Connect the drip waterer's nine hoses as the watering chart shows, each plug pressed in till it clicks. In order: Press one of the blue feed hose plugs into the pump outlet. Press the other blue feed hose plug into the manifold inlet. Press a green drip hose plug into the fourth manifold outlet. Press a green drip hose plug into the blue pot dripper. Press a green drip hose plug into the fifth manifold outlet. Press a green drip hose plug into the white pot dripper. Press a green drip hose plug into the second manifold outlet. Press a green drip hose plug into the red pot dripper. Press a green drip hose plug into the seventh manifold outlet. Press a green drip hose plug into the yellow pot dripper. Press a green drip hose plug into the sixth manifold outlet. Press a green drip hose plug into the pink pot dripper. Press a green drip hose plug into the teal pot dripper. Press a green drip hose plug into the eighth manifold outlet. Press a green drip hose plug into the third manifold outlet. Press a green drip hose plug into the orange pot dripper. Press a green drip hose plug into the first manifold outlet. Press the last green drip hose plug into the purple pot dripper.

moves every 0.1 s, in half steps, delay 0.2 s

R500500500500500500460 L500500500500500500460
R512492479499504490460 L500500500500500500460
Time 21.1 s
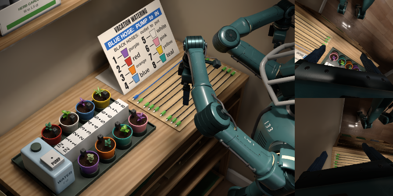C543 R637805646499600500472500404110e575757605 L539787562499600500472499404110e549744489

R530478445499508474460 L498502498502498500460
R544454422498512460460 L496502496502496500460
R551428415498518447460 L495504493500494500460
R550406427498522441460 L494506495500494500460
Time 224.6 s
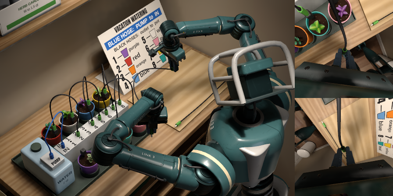C543 R525810620514598513434500575013e588764633 L503834553498599516599500514014e472771475

hold
hold
hold
hold
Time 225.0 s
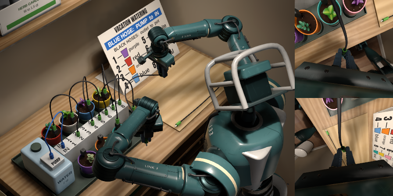C543 R519810614514598514430500571013e583764632 L501834546497599516598500519014e473771469

hold
R497496488498504502500 L483498506506494501500
R495490473495508506500 L465498512512486503500
R490484457493514507500 L448498517517480506500
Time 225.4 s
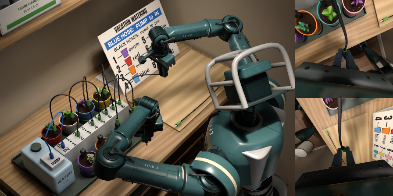C543 R519810614513598513430500572013e583764632 L500834547497599517598500520014e473771469

R487480448491516511500 L436496519523476507500
R484480442489518513500 L427496522525476509500
R482480440489520513500 L421496524525476511500
R478480439491520513500 L417492527527478513500
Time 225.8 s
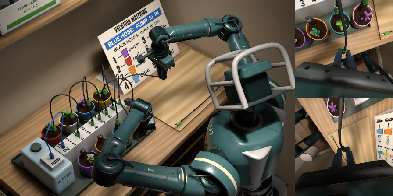C543 R517807605508599507438499579013e581762630 L488833551489595530594500535014e472774462

R476480439490520515500 L412490529527480513500e500508482
R474480439490520517500 L408488529527480515500
R472480439490522517500e489480487 L404484530526480517500
R468480438490522517500 L402484534526482517500
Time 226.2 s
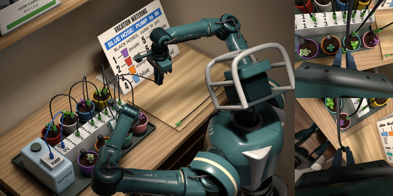C543 R512803591497600499452500587013e579760628 L469832557475586545587500550014e472776458

R464482438492522519500 L404486536524482517500
R464486442492520519500 L416494533520484516500
R465488450494520517500 L433500529515488514500
R470490461494516515500 L453508523509492509500
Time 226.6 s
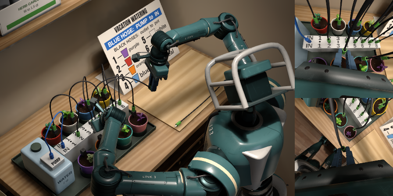C543 R504798576481598494469500595013e574756624 L446829564456571555578500562014e471781460

R475492469497512514500 L472514517506496505500
R482496480497508508500 L487514509
R489498487500506504500 L493510505502500500500e500502504
R495498493500504504500 Le500498502
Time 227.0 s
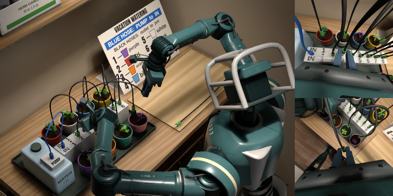C543 R499797569472596494478500598013e571754621 L439831568451566556576500565014e470784463

L500504502
R498500500
hold
hold
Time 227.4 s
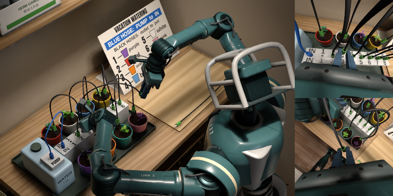C543 R498796568470595494480500598013e571753621 L438832568451566557576500565014e470784463

hold
L506516501
L510530501500498500500
L508530501
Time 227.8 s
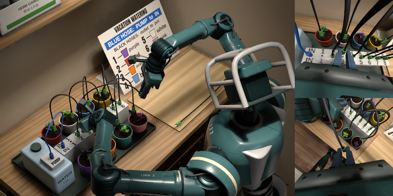C543 R498796568470595494480500598013e571753621 L439833569451566557576500565014e470785464

L504522500
L502518498
L500516500
L498516500
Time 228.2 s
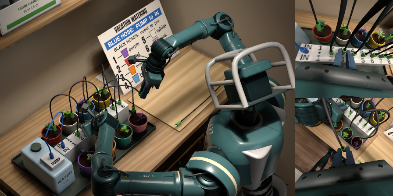C543 R498796568470595494480500598013e571753621 L440839569451566557575500566014e470788464

L500518498
L500522496
L500528496e500506504
L500530496
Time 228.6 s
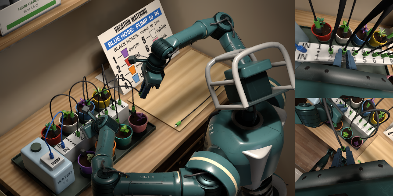C543 R498796568470595494480500598013e571753621 L440841569450565557576500566014e470790464

L502536496
hold
hold
L500516496
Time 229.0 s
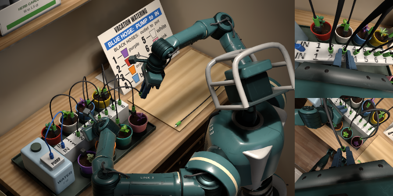C543 R498796568470595494480500598013e571753621 L440843569449564558575500566014e470791464

L498506498494500495500
L498502498
hold
hold
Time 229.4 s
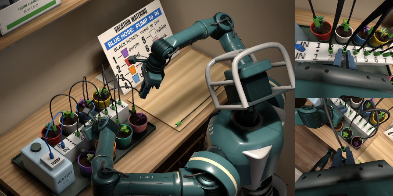C543 R498797568470595494480500598013e571753621 L440843569451565557576500565014e470790464

L498502498498500500510
L500502498498500500508
L500500500
hold
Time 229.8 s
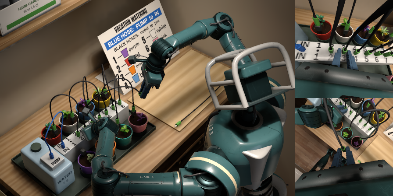C543 R497796568470595494480500598013e571753621 L440843568451566557576500565021e470790464

L500498500
R498500498 L502496498
R494502495500504502500 L505490494
R489504491500510504500 L509482487
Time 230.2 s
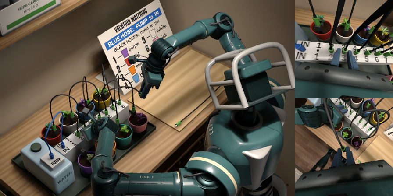C543 R497796568470595494480500598013e571753621 L440843568451566557576500565022e470790464

R480506484499514508500 L517472472
R470508475499520512500 L525462456
R461510468498522516500e477484469 L529462439498500498500e509472439
R452512463500524520500 L532468421496502498500e514472425
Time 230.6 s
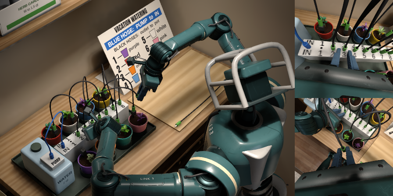C543 R493798564464593497491500600013e568752618 L444837562451566557576500565022e471787458

R447516464500522520500 L534480409496502496500
R445520466500520520500 L534490405494502495500
R443526470502520520500 L532500403492502495500
R438530473504518521500 L533508401493502493500
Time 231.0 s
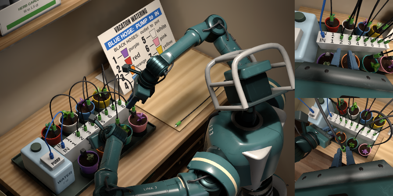C543 R482802556451587504508500600013e561750610 L451832543453569555576500565022e475784439

R431540485504520523500 L532512407493502493500
R425554502504522523500 L527514416493502493500
R430560515504522521500 L519514436492502495500
R442558520504518515500 L512510459496504498500
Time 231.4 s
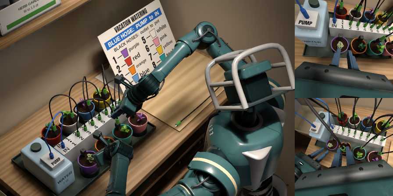C543 R467811553439578515524500597013e550752600 L458834523457573553577500564022e485786420

R457554522505512511500 L507506477
R470546517503508506500e479524486 L501506486498502498500
R481536512e487516491 L501504494
R489524507
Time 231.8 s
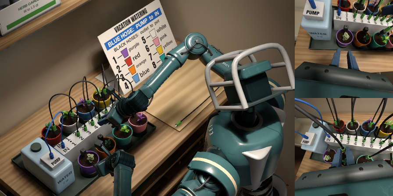C543 R457822557435572524534500594013e544759595 L460835517459575552579500562022e489787414

R493514505 L500500498
R498508502
R500504500
R500502500
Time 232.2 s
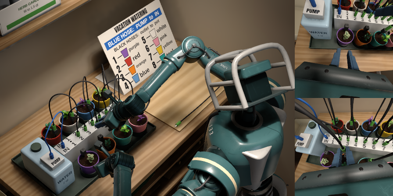C543 R455826558435572524534500594013e542761594 L460835516459575552579500562022e490787414

hold
hold
R509522493500502502500
R515542488
R511538491500500500500
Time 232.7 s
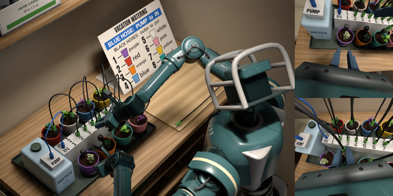C543 R456828557435572525535500594013e542762594 L460835516459575552579500562022e490787414

R504524498
R500518500
R500516500
R500516500
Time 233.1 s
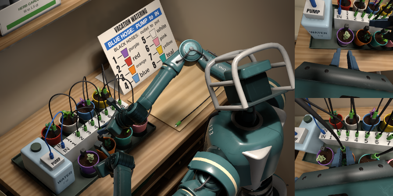C543 R457835556434571525535500594013e540765594 L460835516459575552579500562022e490787414

R502518500
R504522498
R504526498
R504530498 L498502500500502500500
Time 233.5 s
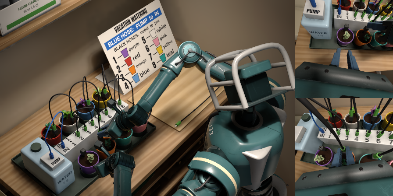C543 R457837556433570525535500594013e540767594 L460835516459575552579500562022e490787414

R504536498e494512495
R504530498 L498502502500500500500
R504526498 L498500502
R502516498
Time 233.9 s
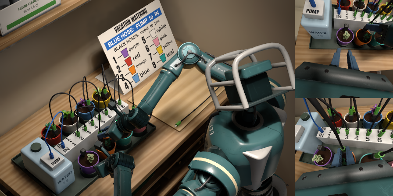C543 R457839556432569525535500594013e539767593 L460835516459575552579500561022e490787414

R502506498
R502504498
hold
hold
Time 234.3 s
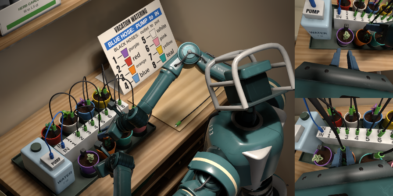C543 R457839556434571525535500594013e540767593 L460836517460575552579500561022e490788414

hold
R500500500500500500500
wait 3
R500500500500500500510
R500500500500500500508
hold
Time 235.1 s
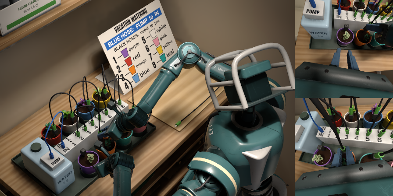C543 R457839556434571525535500594016e540767593 L460835517460575552579500561022e490787414

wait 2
R502500500 L502500500
R504498498498500498500 L504500500
R512488497 L510498497496504498500
R523478494500498498500 L519496494494508495500
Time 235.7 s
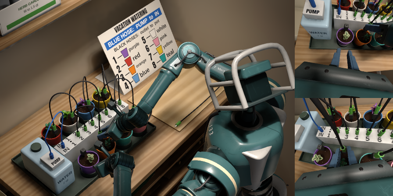C543 R457838556434571524535500594021e540767594 L460835517460575552579500561022e490787414

R543472494499494494500 L533492495491510493500
R563472495497490490500 L543492496487514491500
R581482498496486485500 L550492503483516490500
R594492502494480481500e549470549 L555494510481518490500
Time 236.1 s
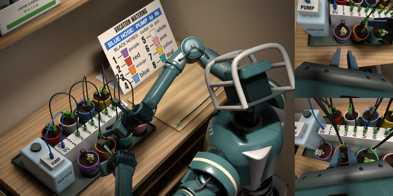C543 R467833555436574521531500595021e544761598 L467834516468580550584500555022e490786414

R596502506494476477500 L555496516481518490500
R594510508495476475500 L552496520481518490500
R585514511495476473500 L550496523483516492500
R579512514497476474500 L548498525483516492500
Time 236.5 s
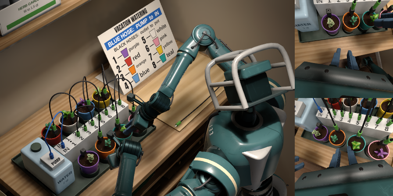C543 R487833556446584508515500599021e556757610 L479833519480589541590500543022e484783421

R573510518499476476500 L548500525483516492500e472474559
R564510521501474476500 L544498525485514494500e476472558
R556510524502472478500 L540498524486512495500e480476556
R552508526502472480500 L538500522486512495500
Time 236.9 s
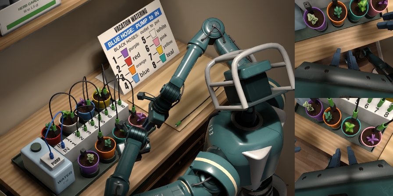C543 R503835560462593499496500600021e565757619 L489832524489594531595501532022e478777434

R542506525502476484500 L530500517488512497500
R530506521501480488500 L523498512490508497500
R517504512503488492500 L513498507
R506502505 L506500503498502500500
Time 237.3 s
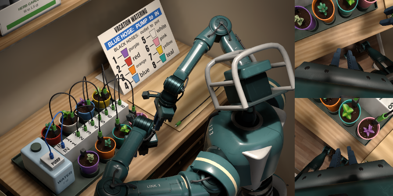C543 R512836566474596494477500597021e572760625 L495832528494597523597500524022e475774445

L500500500
R498500500500500500500
hold
R500500500
